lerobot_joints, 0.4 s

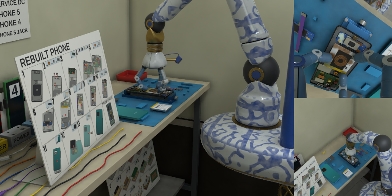R joints 5 16 -2 115 1 49 -98, 453 -48 36, 0 0 -100, 1 100 0, 49, tips 0 -33 134, 28 16 134, -28 16 134. Torso joints 404. Base. Camera -145 1287 477, 41 -86 -31, -90 -43 0
{"j1.pos": 5.3, "j2.pos": 16.5, "j3.pos": -2.1, "j4.pos": 115.1, "j5.pos": 1.1, "j6.pos": 48.8, "j7.pos": -97.8, "grip.pos": 35, "thumb_x.pos": 0.0, "thumb_y.pos": -32.8, "thumb_z.pos": 133.8, "index_x.pos": 28.1, "index_y.pos": 16.3, "index_z.pos": 133.7, "middle_x.pos": -28.5, "middle_y.pos": 16.3, "middle_z.pos": 133.8, "t1.pos": 403.8, "forward.pos": 0.0, "left.pos": 0.0, "turn_left.pos": 0.0}

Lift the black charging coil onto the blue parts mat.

{"j1.pos": 5.4, "j2.pos": 17.4, "j3.pos": -2.1, "j4.pos": 115.4, "j5.pos": 1.2, "j6.pos": 47.5, "j7.pos": -97.8, "grip.pos": 34, "thumb_x.pos": 0.0, "thumb_y.pos": -30.2, "thumb_z.pos": 133.1, "index_x.pos": 26.3, "index_y.pos": 14.9, "index_z.pos": 133.0, "middle_x.pos": -26.5, "middle_y.pos": 14.9, "middle_z.pos": 133.1, "t1.pos": 403.6, "forward.pos": 0.2, "left.pos": 0.0, "turn_left.pos": 0.0}
